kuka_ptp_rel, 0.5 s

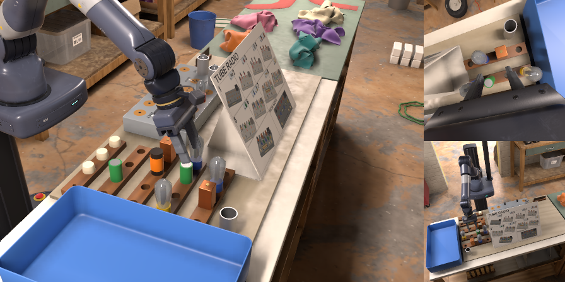R joints 8 46 71 9 42 -20, 665 -65 152, 37 5 -93, 11 -99 -1, 51. Torso joints 513. Base. Camera 1073 -789 750, -36 74 -57, 89 46 4

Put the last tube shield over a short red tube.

PTP_REL {A1 2.70, A2 19.26, A3 -33.41, A4 -0.97, A5 15.09, A6 -0.39}
